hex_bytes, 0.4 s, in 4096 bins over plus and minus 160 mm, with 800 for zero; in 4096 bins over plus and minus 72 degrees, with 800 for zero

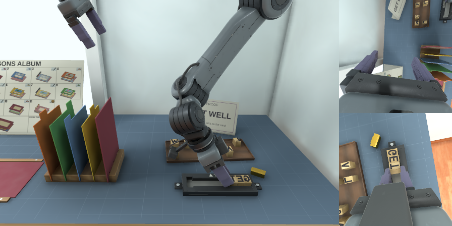R 153 406 477, 53 85 0, 0 1 -100, 29. L -235 69 739, 39 89 25, -11 31 -94, 94. Base. Camera 442, 0 41 91, 100 0 0

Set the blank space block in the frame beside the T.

8008008008008008008E8800800800800800800000800800800
